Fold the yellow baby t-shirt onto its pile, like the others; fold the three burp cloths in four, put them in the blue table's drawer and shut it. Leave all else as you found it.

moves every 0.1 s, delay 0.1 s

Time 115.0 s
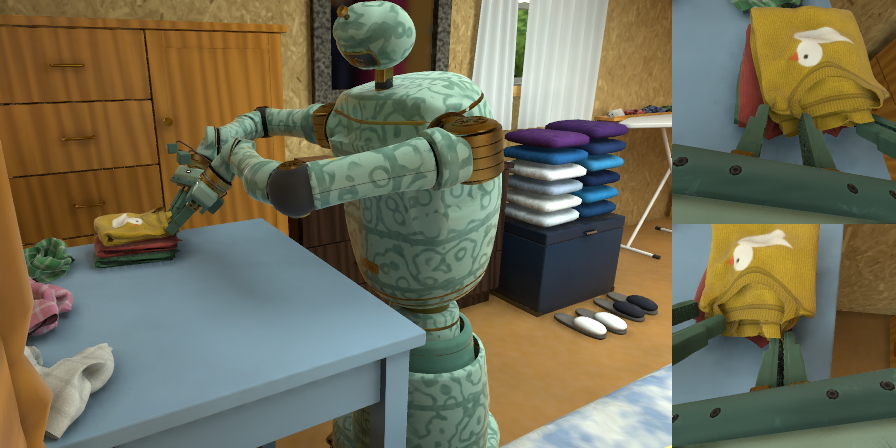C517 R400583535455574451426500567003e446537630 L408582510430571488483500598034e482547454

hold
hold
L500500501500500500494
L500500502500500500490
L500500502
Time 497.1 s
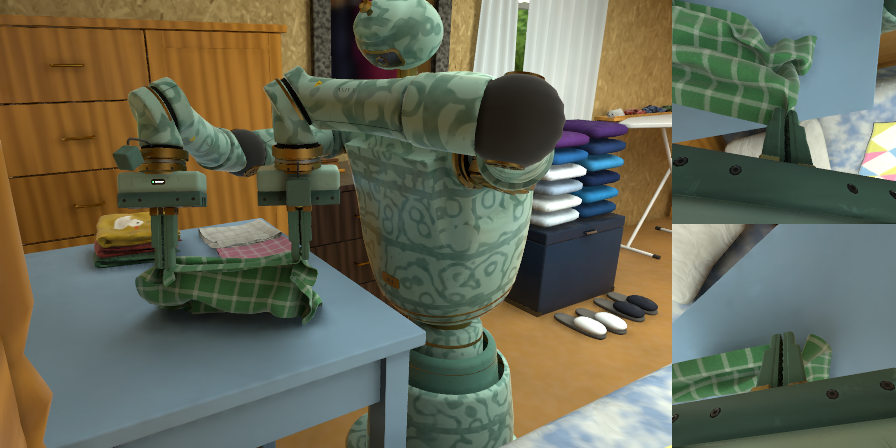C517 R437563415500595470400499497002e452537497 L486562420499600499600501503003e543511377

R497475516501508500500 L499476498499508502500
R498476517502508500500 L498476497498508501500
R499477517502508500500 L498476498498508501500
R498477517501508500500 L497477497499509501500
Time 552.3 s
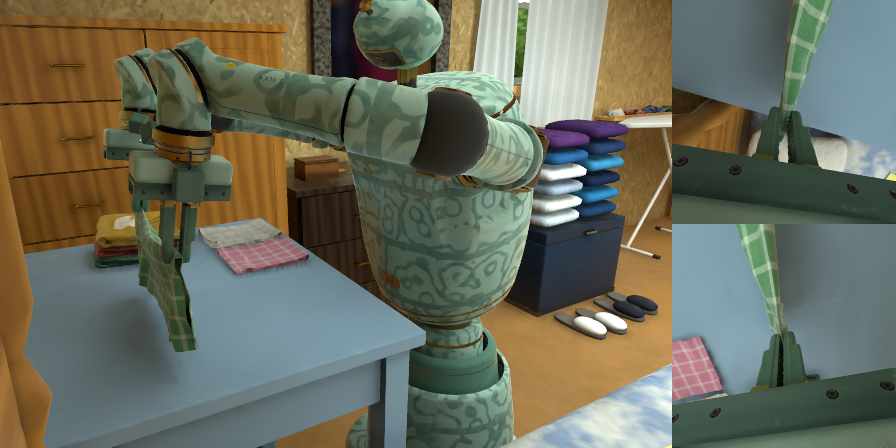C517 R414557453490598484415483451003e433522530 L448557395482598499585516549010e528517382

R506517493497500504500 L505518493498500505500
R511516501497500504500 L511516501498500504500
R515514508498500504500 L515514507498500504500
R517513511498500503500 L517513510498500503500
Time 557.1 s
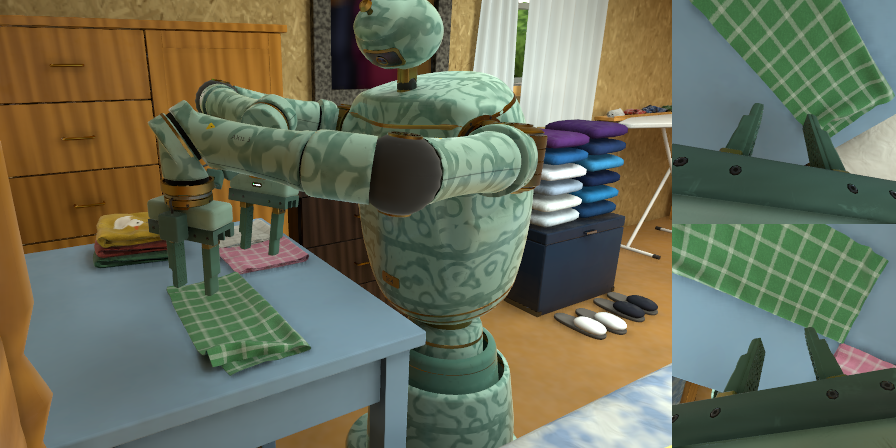C517 R464574453489599490411495544046e436515523 L447574417497600505590504456046e517527389

R504499484499519497500 L489499511500519497500
R503500485499519497500 L492499512500519497500
R501500486500519497500 L495500512500519498500
R501500486500519498500 L497501513500519498500
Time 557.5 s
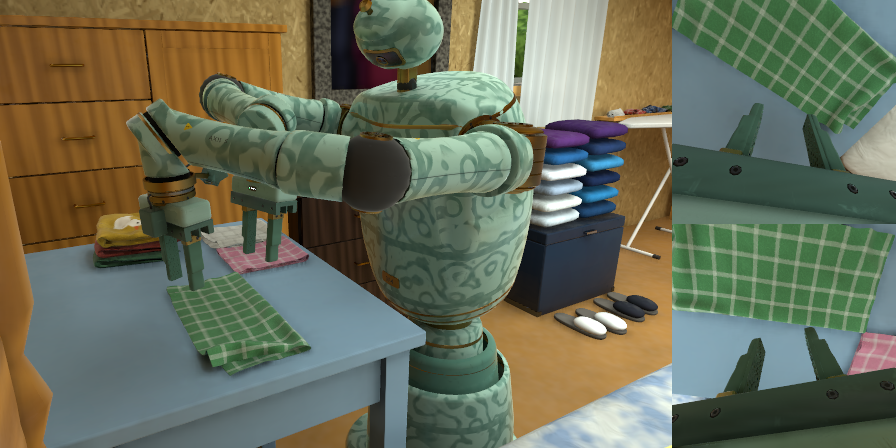C517 R465574446491599493429499570046e441512515 L442574422504600505571500430046e508529397

R500501487500517499500 L499502512500517499500
R500502489500516499500 L500502511501515499500
R499502492500513499500 L502501509501512499500
R500501494500509499500 L502501507500509499500
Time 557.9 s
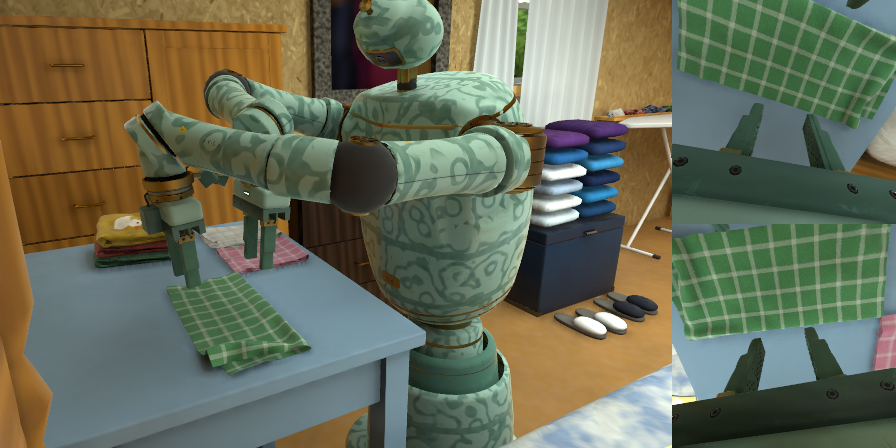C517 R465575441492600495447499585046e445510510 L442575427507600505554500416046e506530400

R500500497 L502500504500505500500
R500499499500501500500 L501500502500502500500
hold
hold
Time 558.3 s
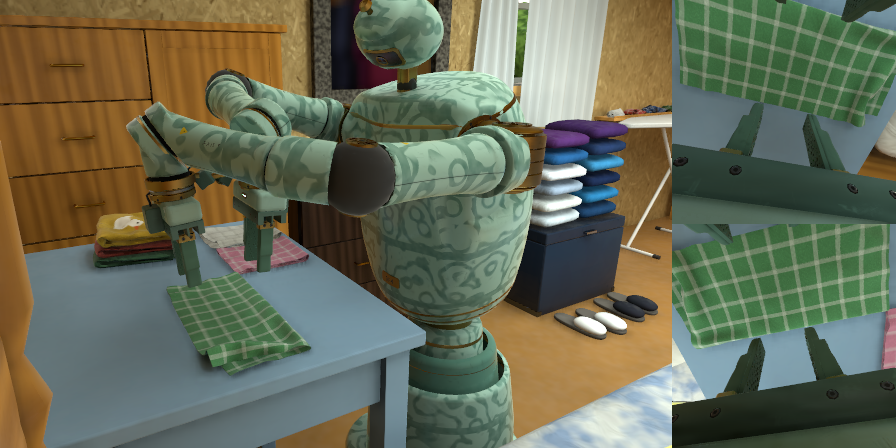C517 R465575440492600496450500587046e446510510 L443576427508600504550500413046e505531401

R501504500 L501503500
R501509499 L501508499
R501516498 L502514498
R501519497 L502518498
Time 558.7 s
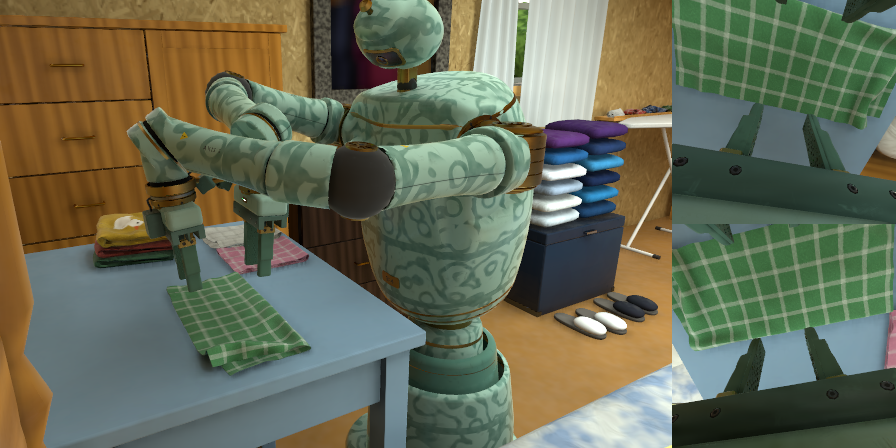C517 R465578440492600496450500586046e445511509 L443578427508600504550500413046e505532400

R501521498499500500500 L502521498
R501521499e496519498 L501520499
R501520500e497517498 L501519500
R500518500 L501517500
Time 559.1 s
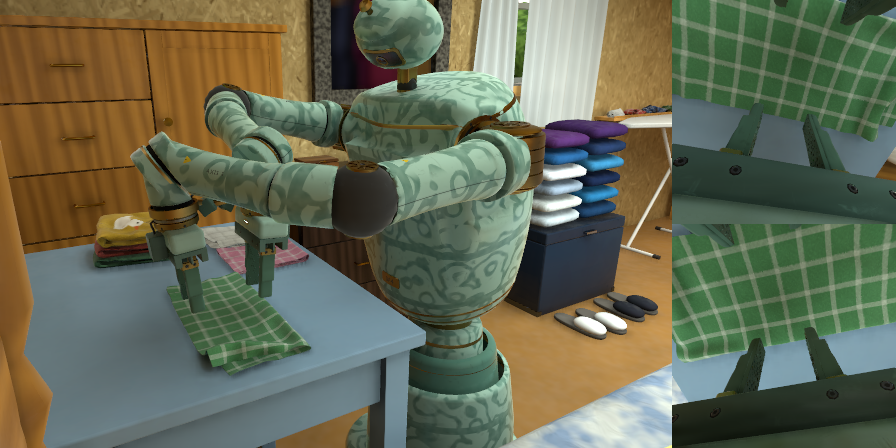C517 R465587439492600495450500586046e445517508 L443587426508600504550500413046e506537399

R500513500 L501514500
R501509500 L501510500
R501504500
hold
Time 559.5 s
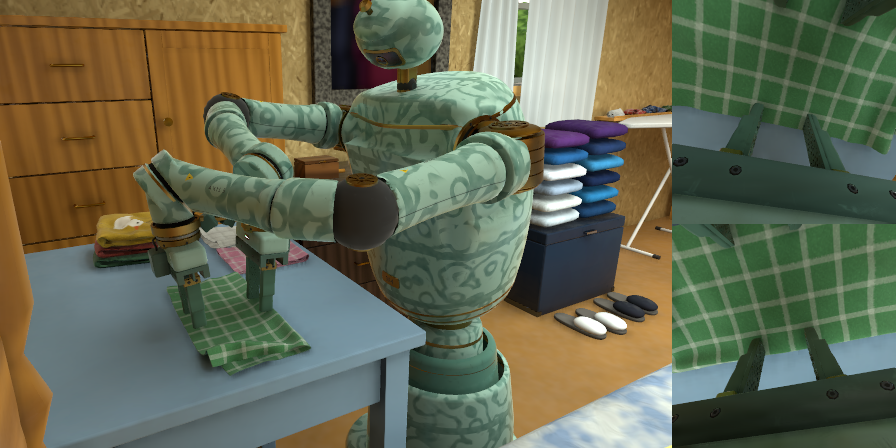C517 R465592439492600495450500586046e444522507 L443592426508600504550500413046e507542399

hold
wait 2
R500500501 L500500501
R500503501500500499500 L500503501501500500500
R500506500 L501507501
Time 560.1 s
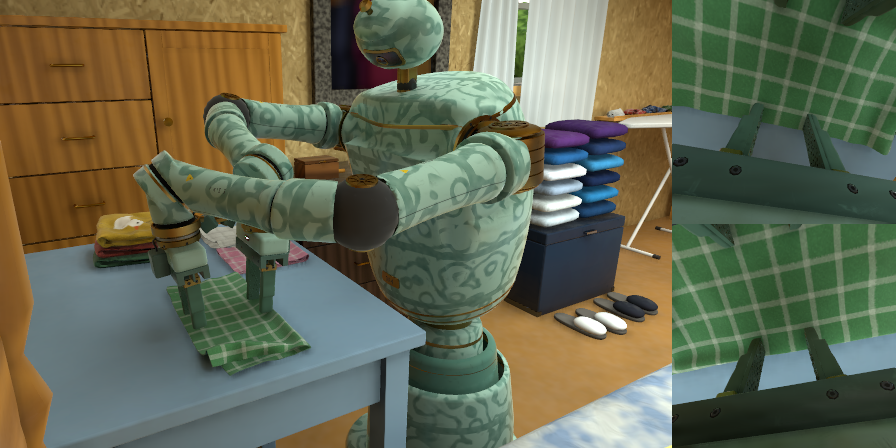C517 R465593439492600495450500586046e444522507 L443593427508600504550500413046e507542400

R500506500 L501507500
R501504500 L501505500
R501503500 L501503500
R500503500 L501504500
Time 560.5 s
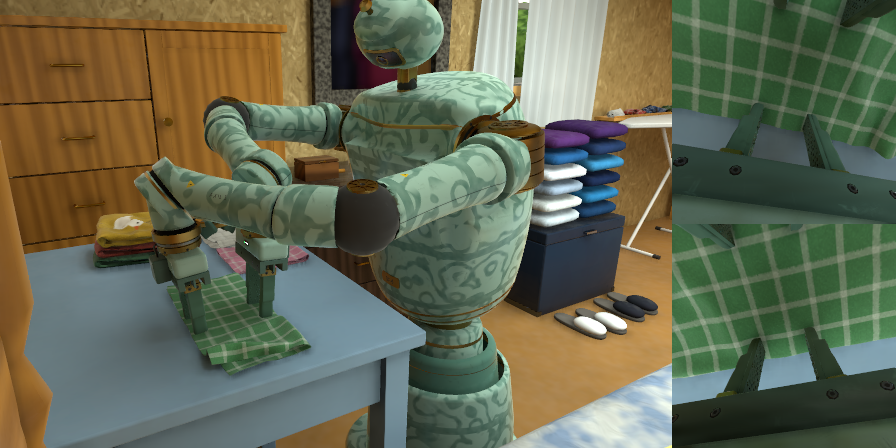C517 R465595439493600495450501586046e444524507 L443594427507600505550501413046e507543399

hold
R500503500500500500494 L501503500500500499494
hold
hold
hold
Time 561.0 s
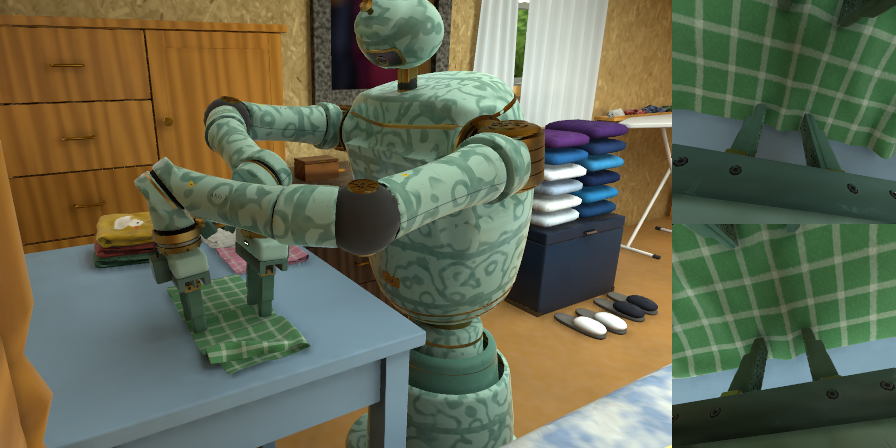C517 R465595439493600495450500586040e444524507 L443594427507600505550501413040e507543400

R500503500500500500493 L500503500500500500493
hold
R500503500500500500493 L501503500500500500492
hold
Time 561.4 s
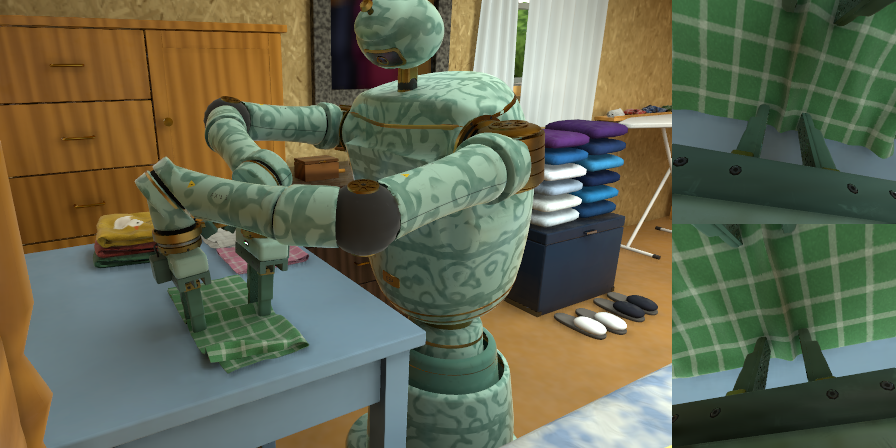C517 R465595439493600495450500586027e444524507 L443594427507600505550501413026e507544399

R501503500500500500497
hold
R500503501500500500495 L500503500500499499493
hold
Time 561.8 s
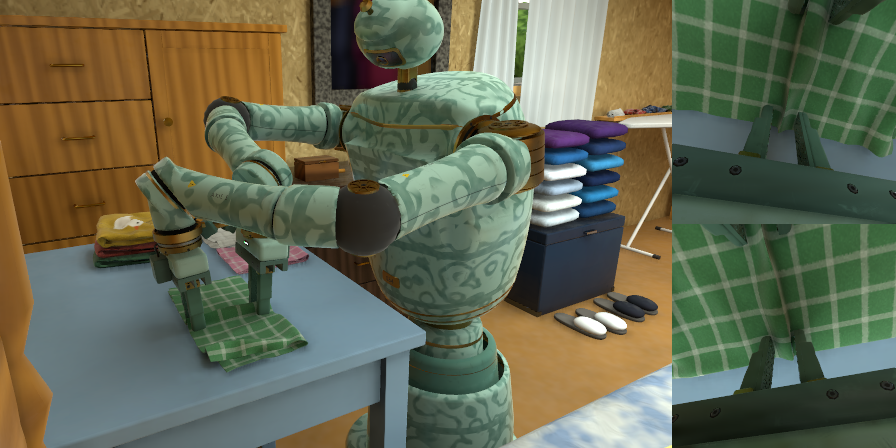C517 R465595439492600495450500586019e444524507 L443594427507600505550501414019e507544399

R500503500501500499494 L500503500500500499494
hold
R500503500500500500496 L501503500500500500496
hold
